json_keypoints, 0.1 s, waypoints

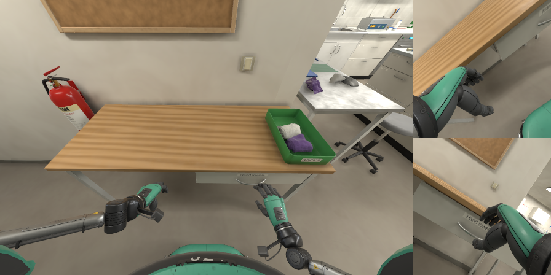R 337 -219 784, 70 17 -69, 70 6 72, 51, tips 15 14 125, 21 80 126, 4 80 126, -13 80 122, -27 82 109. L 311 185 792, 0 -11 -99, -99 15 -2, 72, tips 15 -3 125, 21 -90 126, 4 -91 125, -12 -91 122, -28 -93 108. Base. Head 0 43. Camera 104 0 1383, 70 0 -72, 0 -100 0
{"right": {"points": [253.4, -239.8, 867.6, 312.8, -221.5, 759.0, 362.1, -217.4, 809.8], "thumb": [14.8, 13.9, 124.6], "index": [21.3, 79.7, 125.5], "middle": [3.6, 79.9, 125.5], "ring": [-12.9, 80.2, 121.8], "little": [-27.3, 82.4, 109.2]}, "left": {"points": [310.4, 197.8, 911.4, 265.0, 191.5, 791.2, 356.2, 177.9, 792.9], "thumb": [14.6, -3.3, 124.8], "index": [21.0, -90.4, 125.8], "middle": [3.7, -90.6, 125.5], "ring": [-12.5, -91.0, 122.0], "little": [-27.6, -92.6, 108.0]}, "base": [0.0, 0.0, 0.000], "head": [-0.001, 0.751]}

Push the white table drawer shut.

{"right": {"points": [236.1, -238.7, 870.4, 296.5, -221.5, 761.2, 348.4, -217.4, 817.5], "thumb": [14.8, 11.9, 124.6], "index": [21.3, 81.7, 125.5], "middle": [3.6, 80.9, 125.5], "ring": [-12.9, 82.2, 121.8], "little": [-27.3, 84.4, 109.2]}, "left": {"points": [311.1, 197.5, 912.3, 265.0, 191.2, 792.4, 356.2, 177.7, 793.5], "thumb": [14.7, -3.1, 124.8], "index": [21.0, -90.6, 125.8], "middle": [3.7, -90.8, 125.5], "ring": [-12.5, -91.2, 122.0], "little": [-27.1, -91.7, 108.6]}, "base": [-0.5, 0.3, 0.000], "head": [0.005, 0.749]}
